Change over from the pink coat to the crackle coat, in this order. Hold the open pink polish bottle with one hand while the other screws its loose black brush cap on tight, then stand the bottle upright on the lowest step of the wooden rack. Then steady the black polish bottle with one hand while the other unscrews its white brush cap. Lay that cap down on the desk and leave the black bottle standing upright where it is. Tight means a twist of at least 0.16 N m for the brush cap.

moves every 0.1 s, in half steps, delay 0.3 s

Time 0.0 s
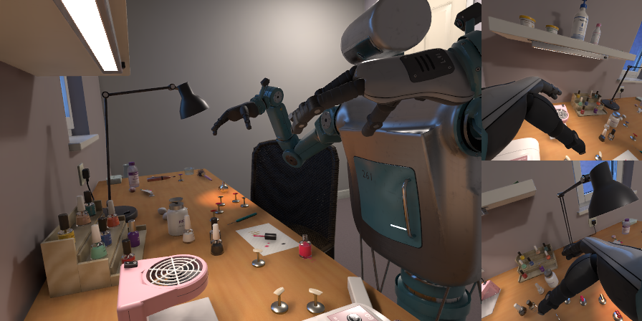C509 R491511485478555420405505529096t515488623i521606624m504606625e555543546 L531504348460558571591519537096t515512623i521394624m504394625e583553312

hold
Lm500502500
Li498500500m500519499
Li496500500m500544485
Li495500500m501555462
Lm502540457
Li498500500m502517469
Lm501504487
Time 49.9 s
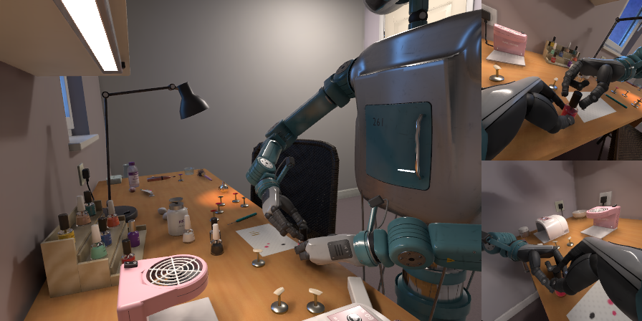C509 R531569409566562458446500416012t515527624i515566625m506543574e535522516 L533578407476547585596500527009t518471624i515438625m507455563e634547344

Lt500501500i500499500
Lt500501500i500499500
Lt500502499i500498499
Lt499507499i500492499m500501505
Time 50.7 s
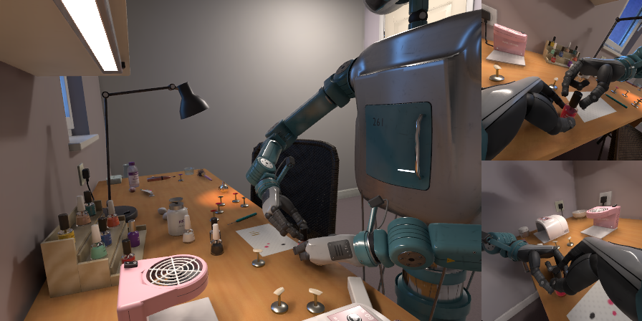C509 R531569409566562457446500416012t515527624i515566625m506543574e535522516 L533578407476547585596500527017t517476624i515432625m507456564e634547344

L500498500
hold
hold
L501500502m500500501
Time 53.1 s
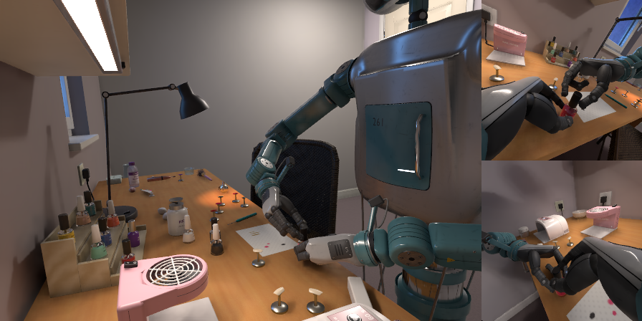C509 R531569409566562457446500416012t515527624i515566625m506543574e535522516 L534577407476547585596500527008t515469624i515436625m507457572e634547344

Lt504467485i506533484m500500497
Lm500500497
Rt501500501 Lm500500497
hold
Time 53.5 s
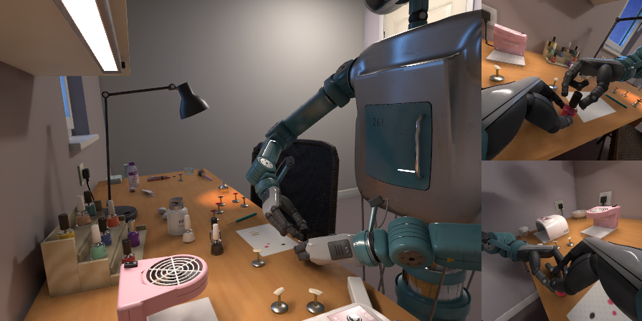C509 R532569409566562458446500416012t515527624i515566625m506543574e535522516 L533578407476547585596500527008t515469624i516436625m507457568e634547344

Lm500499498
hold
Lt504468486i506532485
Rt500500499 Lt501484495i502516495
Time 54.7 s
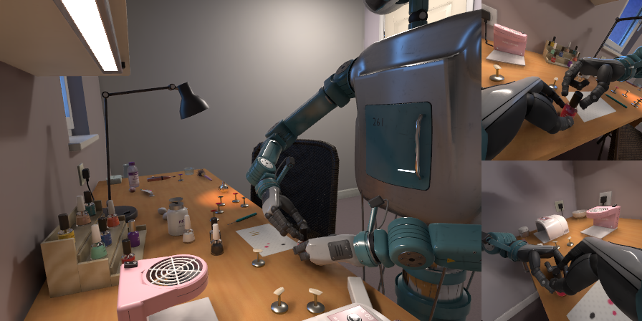C509 R532569409566562457446500416013t515526624i515566625m506543574e535522516 L534578407476547585596500527012t515471624i516433625m507457564e634547344

Li500501500m499500506
hold
hold
hold
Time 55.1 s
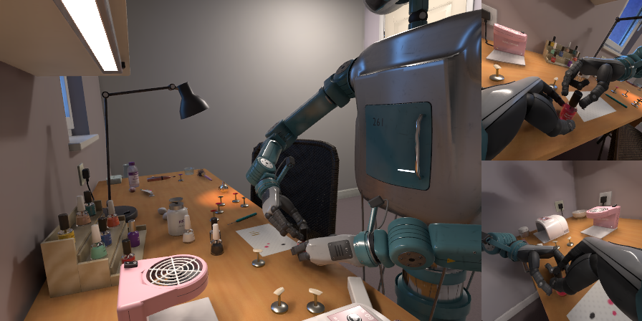C509 R531569409566562457446500416012t515527624i515566625m506543574e535522516 L534578407476547585596500527022t515478624i516427625m507457570e634547344

Lm500499501
L500500503
L498498504
L497498505
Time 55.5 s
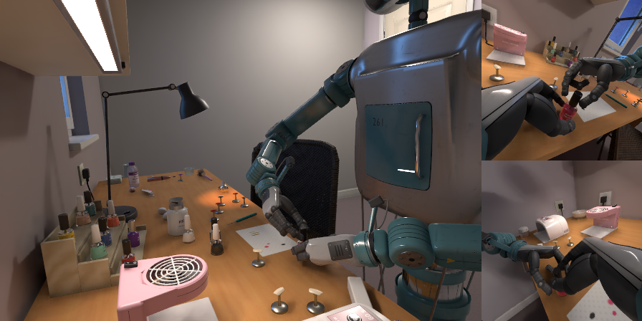C509 R531569409566562457446500416012t515527624i515566625m506543574e535522516 L534578407476547585596500527021t515478624i516428625m506457573e634547344

L497498508
hold
L498500504
hold
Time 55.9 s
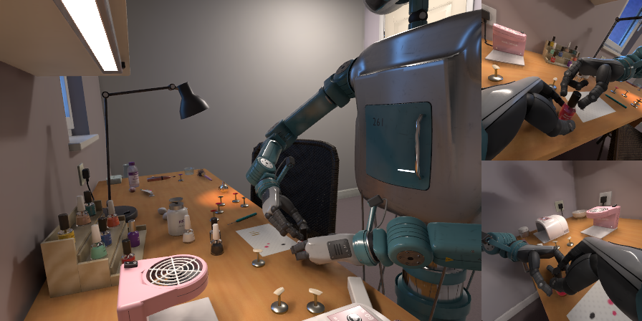C509 R531569409566562457446500416012t515527624i515566625m506543574e535522516 L533577408476547585596500527021t515478624i516428625m506456574e634547345

hold
Li500499500
Lt500496500i500504500
Li499504500
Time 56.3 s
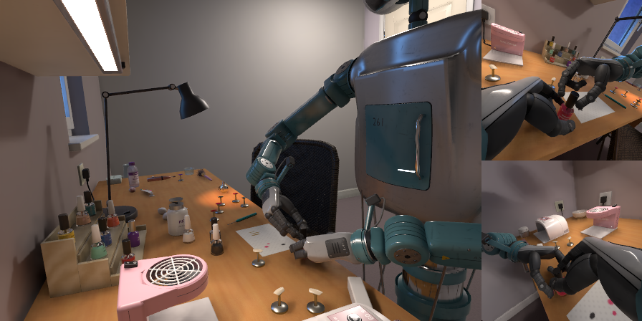C509 R531569409566562457446500416012t515527624i515566625m506543574e535522516 L533577409476547585596500527021t515478624i516428625m506456574e634548346

Lt500496500
Lt500497500i500504500
Lt500497500i500505500
Lt500497500i500502500
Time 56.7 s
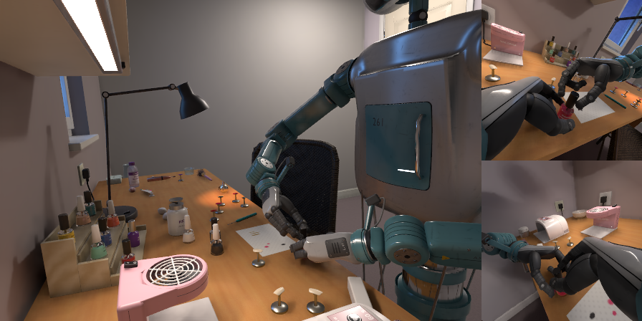C509 R531569409566562457446500416012t515527624i515566625m506543574e535522516 L533577409476547585596500527018t515476624i516430625m506456574e634548346

Lt500493498i501508498
Lt501479494i503521493m500500497
Lt503468487i505532486
Lt504466486i506533485m500500497
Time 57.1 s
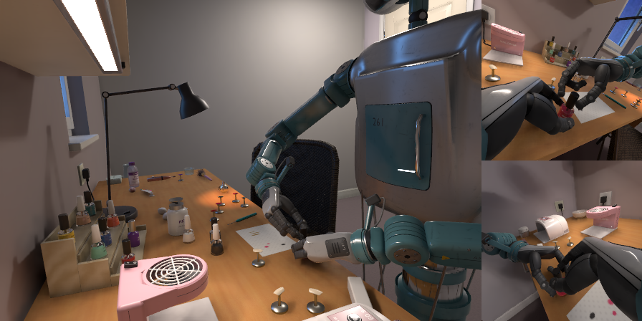C509 R532569409566562457446500416012t515527624i515566625m506543574e535522516 L533577409476547585596500527014t516474624i515433626m506456574e634548346

Lt504466485i505534484m500500497
Lm500500497
L500502500m500500497
Lm500500497
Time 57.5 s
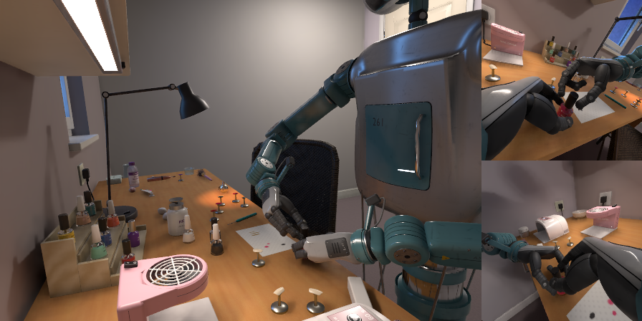C509 R531569409566562457446500416012t515527624i515566625m506543574e535522516 L533577409476547585596500527010t515470623i517435625m506456571e634548346

hold
Lt505468486m500500497
hold
Lm500500497
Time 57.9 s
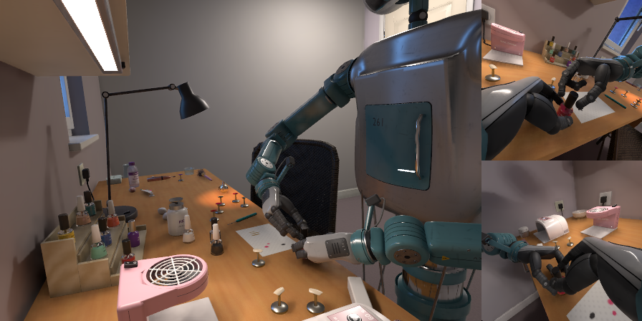C509 R531569409566562457446500416012t515527624i515566625m506543574e535522516 L533577409476547585596500527009t515470623i517435625m506456567e634548346

hold
hold
R498498501t500503500i500497500
R498498504t500504500i500496500
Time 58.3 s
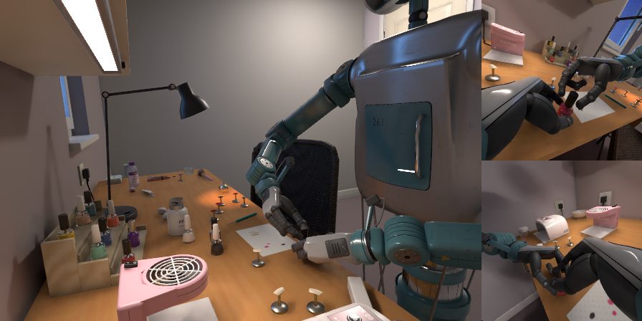C509 R531569409566562457446500416012t515527624i515566625m506543574e535522516 L533578409476547585596500527010t516470623i517435625m506456564e634548346

Rt500504500i500496500
Rt500504500i500495500
Ri500495500
Rt499499500i500495500
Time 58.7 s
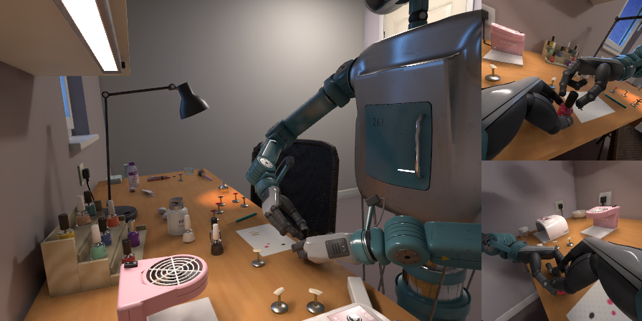C509 R531568410566562457446500416009t516530624i516564625m506543574e535521516 L533578409476547585596500527010t516470623i517435625m506456563e634548346

Rt500507498i501493498
Rt502523492i504479491m500500497
Rt505537482i507467481
Rt505539479i507464478m500500497
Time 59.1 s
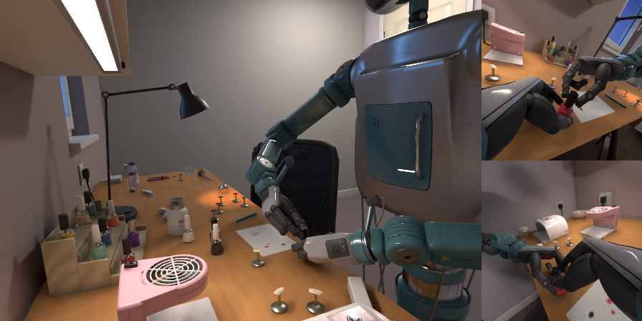C509 R531568410566562457446500416005t515531625i515560626m506543574e535521517 L533578409476547585596500527010t516470623i517435625m506456563e634548346

Rt505539479i507464478m500500497
Rm500500497
Rm500500497
Rm500500497
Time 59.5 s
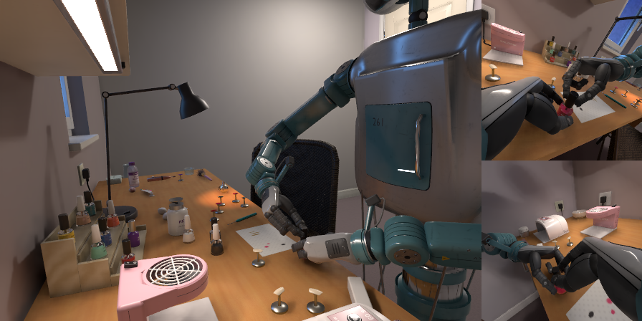C509 R531568410566562458446500416002t515534624i516558625m506544571e535521517 L533578409476547585596500527009t516470623i517435625m506456563e634548346

R500500500500502500500
R500502500500512500500t506538480m500500497 Lt506467486i505534484m500499500
R500502503500524500500
R502502506500530500500m500500497
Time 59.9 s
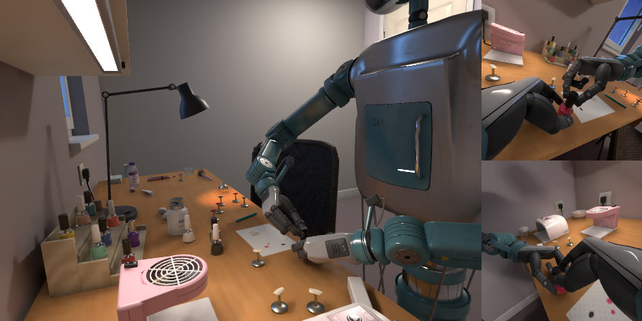C509 R531568410566562458446500416001t515534624i516558625m506544568e535521517 L533578409476547585596500527009t516470623i517435625m506456563e634548346

R504502505500532500500
R507500502500530500500
R507500502499530498500m500501499
R505502503497532500500
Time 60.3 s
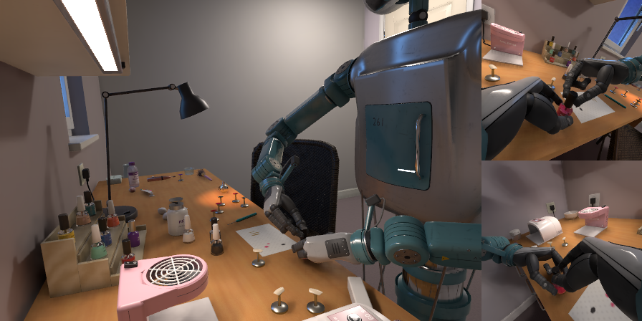C509 R531568410559562449435500424002t515534624i516558625m506544565e536519520 L533578409477547585596500526010t516470623i515435625m506455563e634548346

R503502503498530501500
R500502503501520502500t509536481i508462477
hold
L500502500500498497500
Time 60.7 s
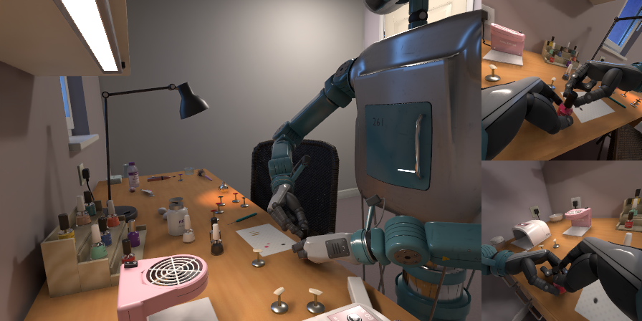C509 R532568410547561437420500440001t513536623i516559626m506545563e545525525 L533578409477547585597500526010t516470623i515435625m506455563e634548346

L500502500
hold
R500502500498504501500
R500502500498512501500t511535481
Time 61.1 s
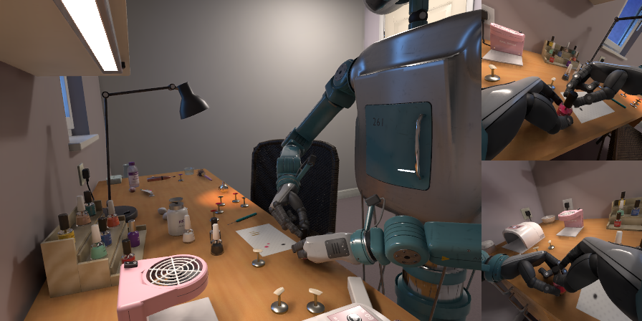C509 R532568410542562433415500447001t512536623i516559626m506545563e551530525 L533578409477547585597500526010t516470623i515435625m506455563e633548346

R501502502500520500500
R501502502500524500500
R501502502500524500500
R501502502501516502500
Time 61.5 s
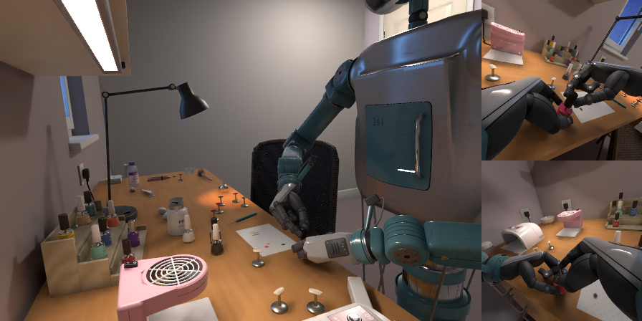C509 R532568410539562432413500450001t512536623i516560626m506545563e554532525 L533578409477547585596500526009t516469623i515435625m506455563e634548346

hold
hold
R500504500498512501500t512534482i508461475
R501504502498522501500
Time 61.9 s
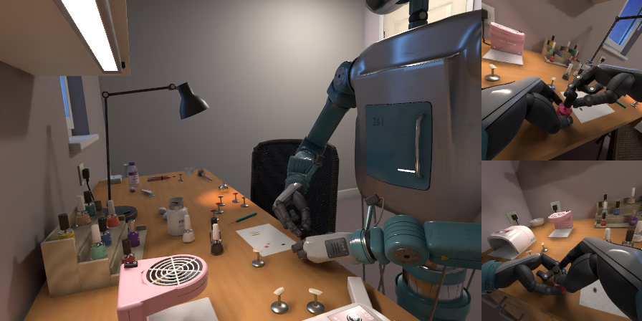C509 R532568410530562427407500462000t512537622i516560626m506545563e564538524 L533577409477547585597500526009t515469623i515435625m506455563e633548346

R503502503500526500500e560528480
R501502502500524500500
R500502500501516502500
Rt513534482i508460475
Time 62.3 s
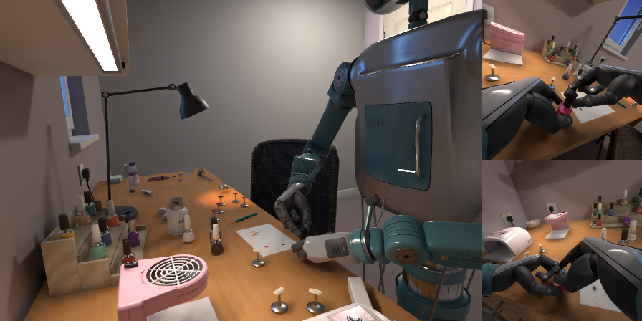C509 R532568410524561425405500469000t512537622i517560626m506545563e570541523 L533577409477547585597500526009t515469623i515435625m506455563e633548346

hold
hold
R500502500500512500500
R501504502500520500500
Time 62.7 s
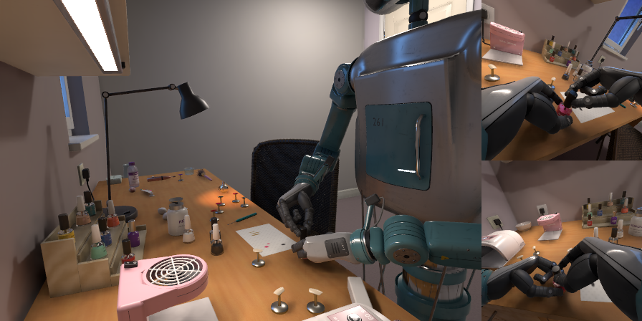C509 R532568410516562423402500480000t512537622i517560626m506545563e577544520 L533577409477547585597500526009t515469623i515435625m506455563e633548346

R503502500500524500500
R501504502500524500500t514534482i508461476
R501504502501518502500
hold
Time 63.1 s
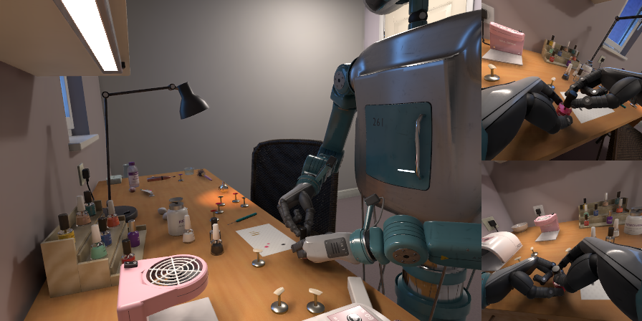C509 R532568410511562422401500486000t513537622i517560626m506545563e582546518 L533577409477547585597500526009t515469623i515434625m506455563e633548346

hold
R497504500500502500500
R497504500500504500500
R500504500500514500500t515533482
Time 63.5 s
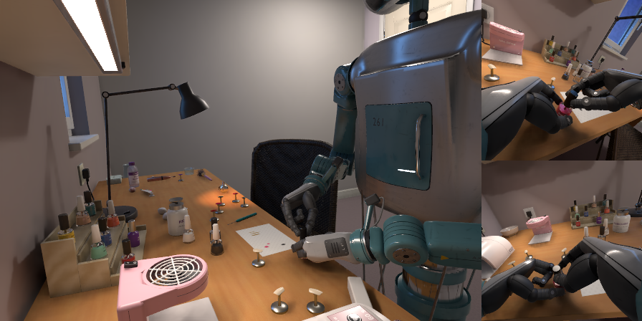C509 R533568411502562421400500497000t513537622i517560626m506545563e590548513 L533577409477547585597500526009t515468623i515434625m506455563e633548346

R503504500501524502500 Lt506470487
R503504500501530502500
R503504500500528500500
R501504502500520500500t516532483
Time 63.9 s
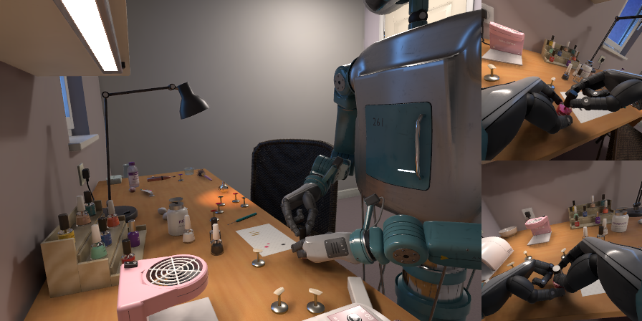C509 R533568410500561421400500500000t513537622i517560626m506545563e593549512 L533577409477547585597499526009t515468623i515434625m506455563e633548346

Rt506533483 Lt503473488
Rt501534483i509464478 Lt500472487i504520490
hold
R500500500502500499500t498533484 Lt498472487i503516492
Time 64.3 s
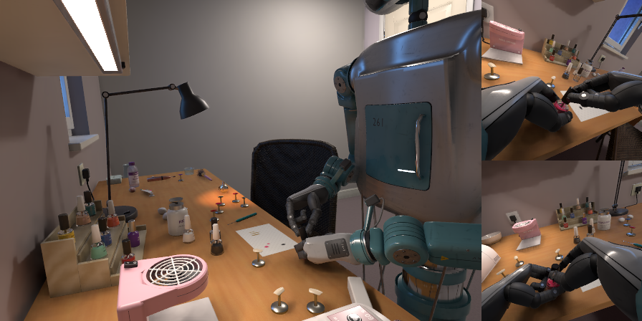C509 R533569411486561422402500517000t525536623i516558625m506545563e606549503 L533578409478547585597499526000t520463622i517448621m506454561e634548346

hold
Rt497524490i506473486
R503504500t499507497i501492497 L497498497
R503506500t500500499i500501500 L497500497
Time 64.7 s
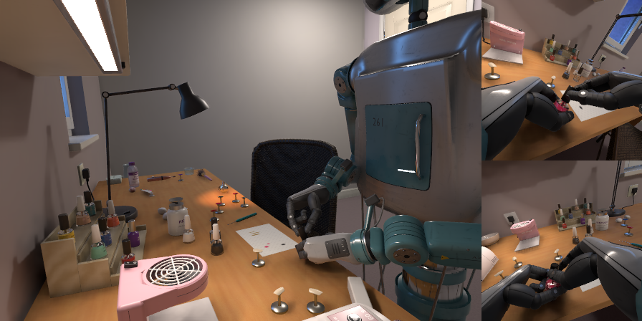C509 R532569411485561423402499519000t527537623i516557625m506545563e607549502 L533578409477547585596499526000t522464622i518450621m506454560e634548347

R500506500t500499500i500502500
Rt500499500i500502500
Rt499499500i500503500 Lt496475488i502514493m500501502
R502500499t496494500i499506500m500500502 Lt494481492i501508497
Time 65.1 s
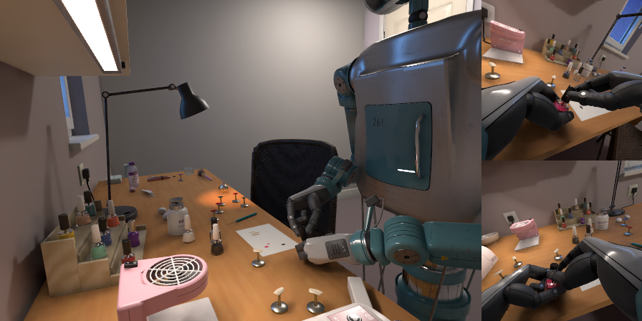C509 R533569411485562423402499519001t528535623i516558625m506545563e607549502 L533579409477547585596499527000t522464622i518450621m506454561e634548347

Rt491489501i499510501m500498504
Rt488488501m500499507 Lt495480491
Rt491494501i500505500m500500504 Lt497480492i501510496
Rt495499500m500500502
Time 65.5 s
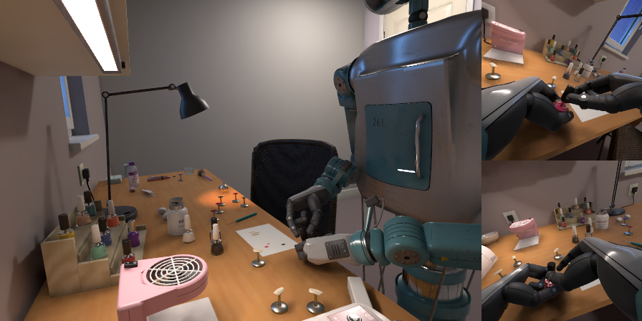C509 R533569411485562423402500519006t528532623i516561625m506545563e607549502 L533578409477547585596499527000t521463622i519449621m506454561e634548347

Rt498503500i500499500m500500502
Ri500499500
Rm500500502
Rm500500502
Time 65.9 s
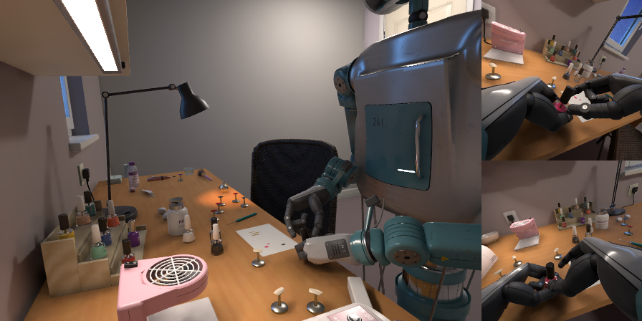C509 R533569411485562423402500518019t516522624i515570625m506544569e607549502 L533578409477547585596499527000t519464623i517448622m506454561e634548347

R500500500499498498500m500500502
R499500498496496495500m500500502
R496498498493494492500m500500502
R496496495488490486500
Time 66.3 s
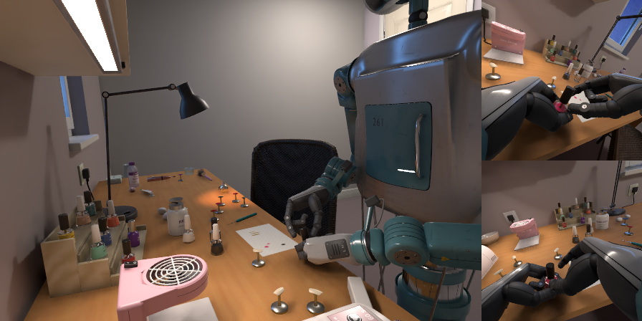C509 R533569411485562423402500518016t515525624i515569625m507543571e607549502 L533578409477547585596499527000t519464623i517448622m506454561e634548347

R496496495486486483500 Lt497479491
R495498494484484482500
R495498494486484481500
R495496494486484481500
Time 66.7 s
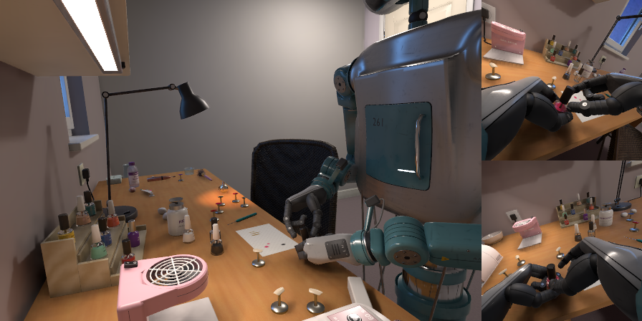C509 R533569410493558419401506514016t515525624i515569625m507543573e602550505 L533578409476547585596499527000t519464623i517448622m506454561e634548347

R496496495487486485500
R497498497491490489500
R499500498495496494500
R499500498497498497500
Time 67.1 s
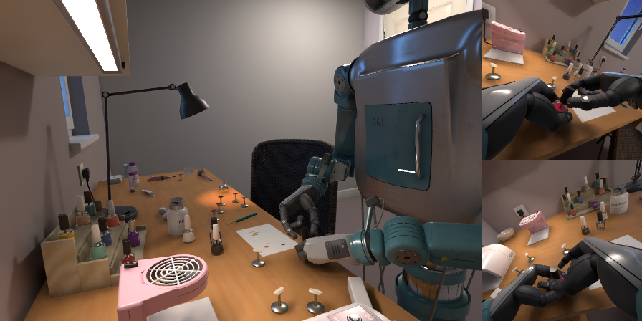C509 R532568408510549414402521501016t515525624i515569625m507543574e590549512 L533578409476547585596499527000t518464622i517448622m506454561e634548347

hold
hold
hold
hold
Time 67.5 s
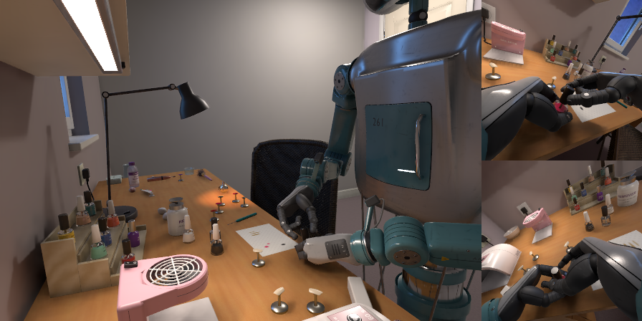C509 R532568408516544412404526495016t515525624i515569625m507543574e585548514 L533578409476547585596499527000t518464622i517448622m506454561e634548347

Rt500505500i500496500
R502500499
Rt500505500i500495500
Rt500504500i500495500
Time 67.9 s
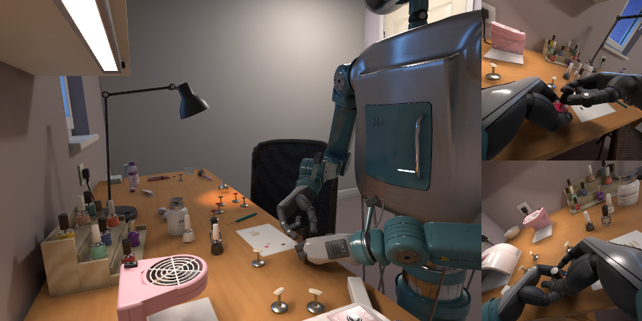C509 R532568408517544412404526495016t515525624i515569625m507543574e585548514 L533578409477547585596499527000t518464622i517448622m506454561e634548347

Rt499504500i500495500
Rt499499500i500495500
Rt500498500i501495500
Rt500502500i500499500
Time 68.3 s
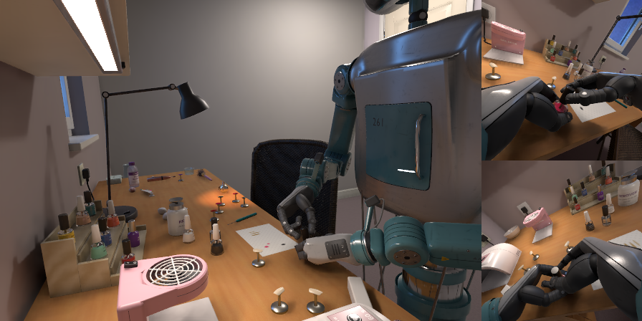C509 R532568408517544412404526495008t516530624i515563625m507543574e585548514 L533578409476547585596499527000t518464622i517448622m506454561e634548347

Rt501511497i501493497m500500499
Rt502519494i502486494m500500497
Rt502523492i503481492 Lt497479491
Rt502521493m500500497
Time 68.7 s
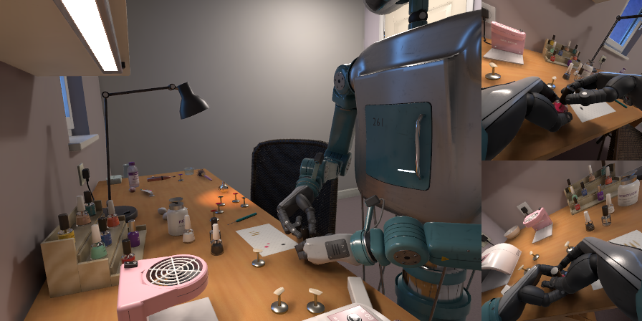C509 R532568408517544412404526495007t515529625i516559626m507543574e585548514 L533578409477547585596499527000t518464622i517448622m506454561e634548347

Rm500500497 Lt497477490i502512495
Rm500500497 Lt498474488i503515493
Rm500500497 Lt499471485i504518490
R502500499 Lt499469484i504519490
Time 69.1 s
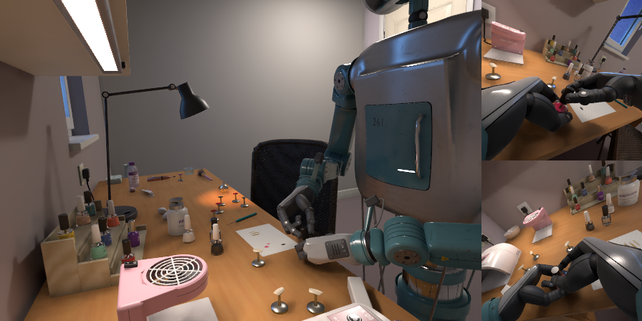C509 R532568408517544412404526495003t515532624i516558625m507543571e585548514 L533578409477547585596499527000t518464622i517448622m506454561e634548347

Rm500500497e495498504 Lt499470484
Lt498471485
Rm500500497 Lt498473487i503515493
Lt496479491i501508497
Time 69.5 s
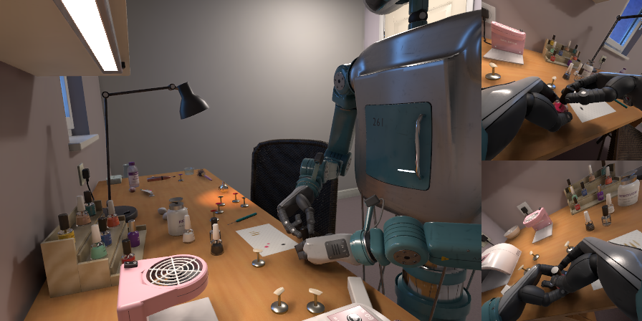C509 R532568407517544412404526495003t515532624i516558625m507544567e585548514 L533578409477547585596499527000t518463622i517449622m506454560e634548347

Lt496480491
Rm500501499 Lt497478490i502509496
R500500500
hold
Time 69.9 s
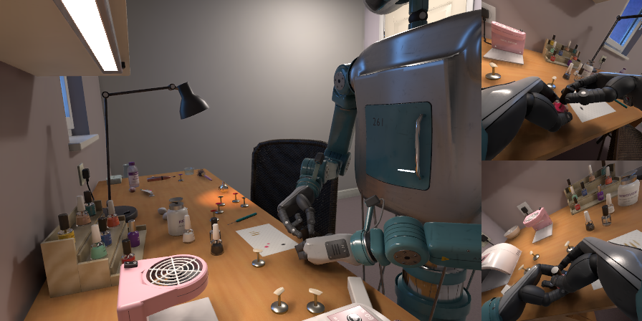C509 R532568407517544412404526495003t515533624i516559625m507544564e585548514 L533578409477547585596499527000t518464622i517448622m506454560e634548347

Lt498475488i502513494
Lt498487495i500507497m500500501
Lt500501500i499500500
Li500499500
